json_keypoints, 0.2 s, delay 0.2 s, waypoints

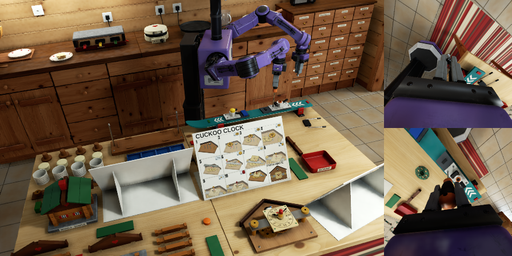R 378 -161 236, -3 1 -100, 12 99 1, 33. L 536 141 169, 0 0 -100, 70 -71 0, 12. Base. Camera 246 -1825 1078, -17 80 -57, 98 17 -6
{"right": {"points": [382.3, -162.2, 355.9, 375.3, -186.7, 235.7, 381.5, -134.5, 236.2]}, "left": {"points": [536.2, 140.7, 288.6, 547.5, 129.6, 168.5, 525.1, 152.3, 168.6]}, "base": [0.0, 0.0, 0.000]}

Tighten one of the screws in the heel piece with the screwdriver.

{"right": {"points": [382.1, -163.9, 347.0, 375.5, -171.2, 227.0, 382.3, -152.0, 227.2]}, "left": {"points": [536.5, 140.1, 289.0, 543.2, 133.0, 169.0, 529.1, 147.3, 169.1]}}
